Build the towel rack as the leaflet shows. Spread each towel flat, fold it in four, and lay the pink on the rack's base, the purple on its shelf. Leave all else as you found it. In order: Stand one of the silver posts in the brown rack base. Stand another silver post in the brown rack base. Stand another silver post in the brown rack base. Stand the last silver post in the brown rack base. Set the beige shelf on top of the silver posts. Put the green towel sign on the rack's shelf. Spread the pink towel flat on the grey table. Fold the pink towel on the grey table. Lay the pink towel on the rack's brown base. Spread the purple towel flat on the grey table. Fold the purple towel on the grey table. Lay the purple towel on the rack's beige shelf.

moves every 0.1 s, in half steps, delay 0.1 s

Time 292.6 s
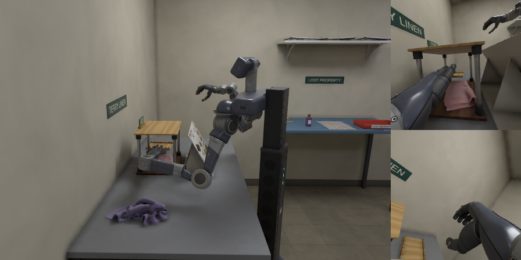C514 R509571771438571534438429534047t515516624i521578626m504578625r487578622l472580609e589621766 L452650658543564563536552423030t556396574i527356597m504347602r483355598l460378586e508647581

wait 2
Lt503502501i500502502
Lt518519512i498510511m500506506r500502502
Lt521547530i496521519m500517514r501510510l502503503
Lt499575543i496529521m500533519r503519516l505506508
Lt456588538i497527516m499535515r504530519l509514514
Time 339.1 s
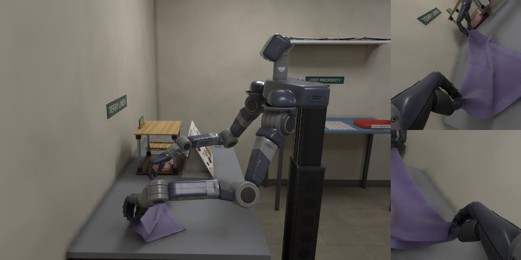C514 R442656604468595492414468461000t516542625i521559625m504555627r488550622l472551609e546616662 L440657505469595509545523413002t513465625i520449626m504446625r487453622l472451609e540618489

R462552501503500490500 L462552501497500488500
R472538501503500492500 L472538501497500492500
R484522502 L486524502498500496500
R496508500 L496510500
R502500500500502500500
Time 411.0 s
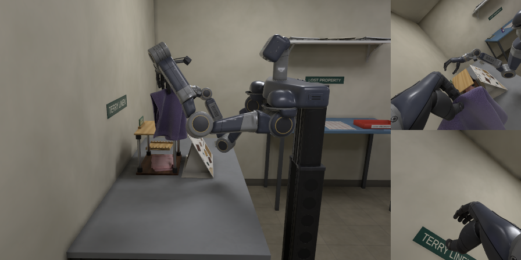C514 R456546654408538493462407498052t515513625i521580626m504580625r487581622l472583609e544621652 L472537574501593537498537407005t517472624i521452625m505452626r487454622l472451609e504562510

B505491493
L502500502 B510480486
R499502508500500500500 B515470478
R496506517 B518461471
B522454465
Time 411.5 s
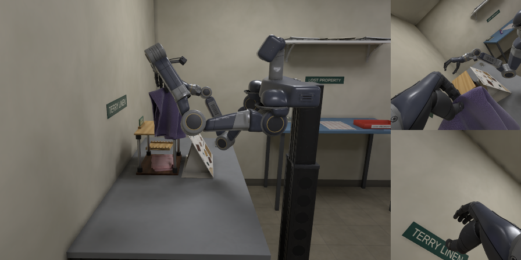C514 R456546675407538500462407499052t515513625i521580626m504580625r488581622l472583609e544621668 L466537594503593538492538408005t517472624i521452625m505452626r487454622l472451609e495562529

B524448462
B526444459
B526443457
B526443457
B526444459
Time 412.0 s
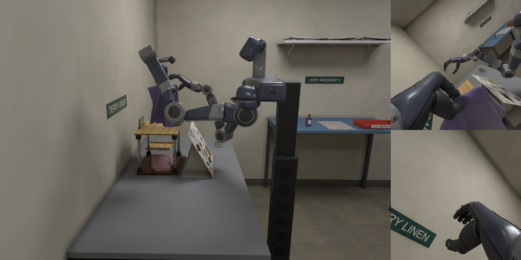C514 R461546724408538513463407505052t515513625i521580626m504580625r488581622l472583609e546622700 L459537643509593536479537410005t518472624i521452625m505452626r487454622l472451609e480562567

B524448462
B522454465
B519461470
B515469477
B510479484
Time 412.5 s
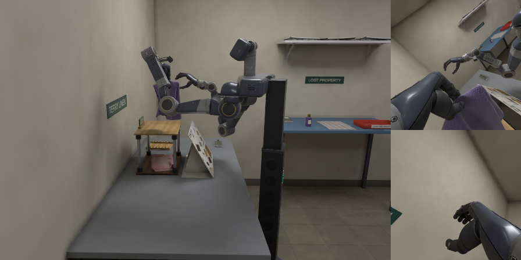C514 R472547769411538525464407510052t515513625i521580626m504580625r488581622l472583609e554622734 L460537689513593534467537413005t518472624i521452625m505453625r487454622l472451609e469562613

B505489492
hold
hold
hold
hold
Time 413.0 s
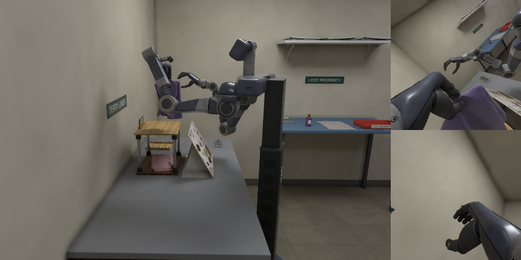C514 R475546774411537527464407510052t515513625i521580626m504580625r488581622l472583609e556621741 L460537693514593535465538414005t518472624i521452625m505453625r487454622l472451609e468563622

hold
hold
hold
hold
hold
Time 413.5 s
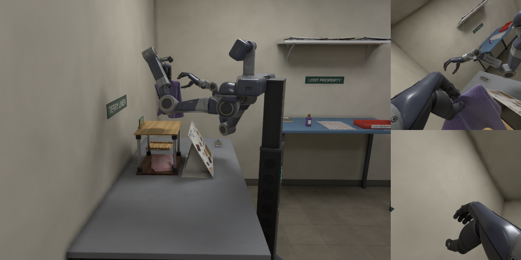C514 R475546775411538527464407511052t515513625i521580626m504580625r488581622l472583609e556622741 L460537695514593534465537414005t518472624i521452625m505453625r487454622l472451609e468562623

hold
hold
L494502489500496500500
L488506477500490500500
L477512460500482500500
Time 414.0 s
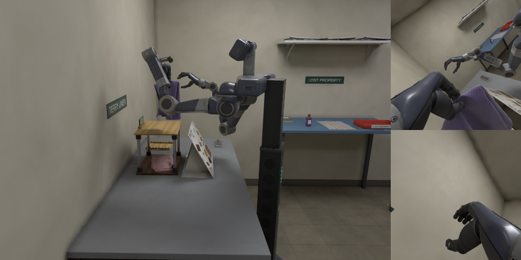C514 R475546775411538527464407511052t515513625i521580626m504580625r488581622l472583609e556622741 L459538693513593535468537413005t518472624i521452625m505453625r487454622l472451609e467564621

L465518446500474500500
L459520440500470500500
L460520437500470500500
L465518446500474500500
L473514458500480500500
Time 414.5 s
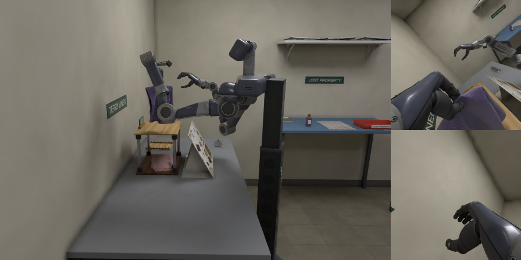C514 R474546775411538527464407511052t515513625i521580626m504580625r488581622l472583609e556622741 L447543678503593537492537408005t517472624i521452625m505452626r487454622l472451609e466572608

L484508474501488502500
L493504488500494500500
L501502497
L502504504498500501500
L504512512
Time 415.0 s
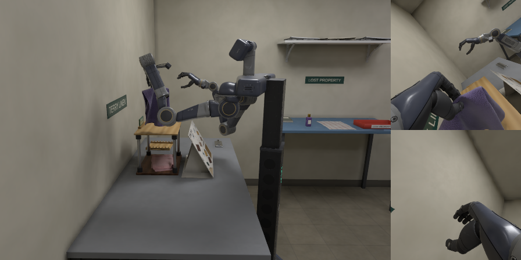C514 R474546775411538527464407511052t515513625i521580626m504580625r488581622l472583609e556622741 L444545675501593537498537407005t517472624i521452625m505452626r487454622l472451609e467574605

L503520519
L503528528498500501500
L504534532e504518507
L503536535497500499500
L503538535497500499500
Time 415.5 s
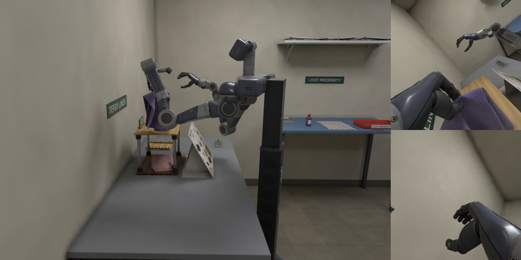C514 R474546775411538527464407511052t515513625i521580626m504580625r488581622l472583609e556622741 L445554683501594535498535406005t517472624i521452625m505452626r487454622l472451609e468579608

L505540538498500501500
L505542543498498501500
L504544546496500500500
L504546550
L502546551498500501500
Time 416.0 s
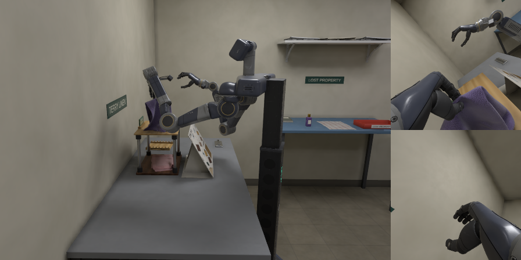C514 R475546775411538527464407511052t515513625i521580626m504580625r488581622l472583609e556622741 L445566695501595533498533405005t517472624i521452625m505452626r487454622l472451609e470585614

L504546550498498501500
L503546548498498501500
L503546548497500499500
L504546550496500500500
L504546550
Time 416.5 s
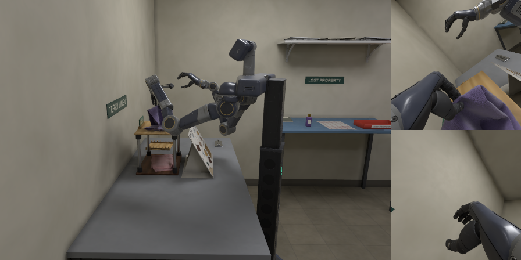C514 R475546775411538527464407511052t515513625i521580626m504580625r488581622l472583609e556622741 L445580710501596529498529404005t517472624i521452625m505452626r487454622l472451609e472589621

L504546550498500501500
L501546549498500501500
L503546548498500501500
L503546548498500501500
L503544548498500501500
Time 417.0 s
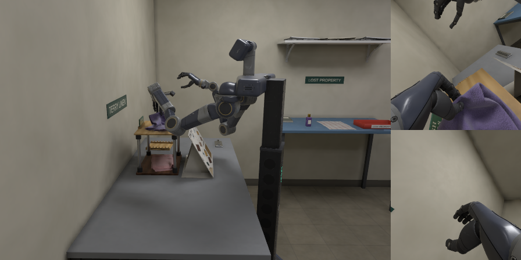C514 R475546775411538527464407511052t515513625i521580626m504580625r488581622l472583609e556622741 L446592723501596527498527404005t517472624i521452625m505452626r487454622l472451609e475591627

L504540546496500502500e506490528
L503532539496500500500
L503524535496498500500
L504520532496498500500
L503516528496500500500
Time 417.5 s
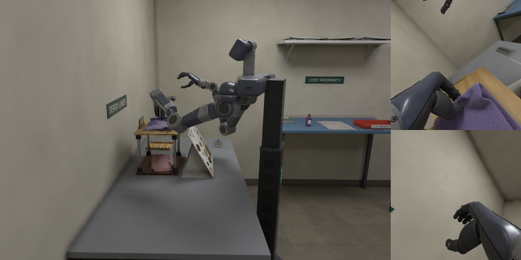C514 R475546775411538527464407511052t515513625i521580626m504580625r488581622l472583609e556622741 L446602735501597523498523403005t517472624i521452625m505452626r487454622l472451609e477589635

L501512520
L502506512498500501500
L502502504
hold
hold
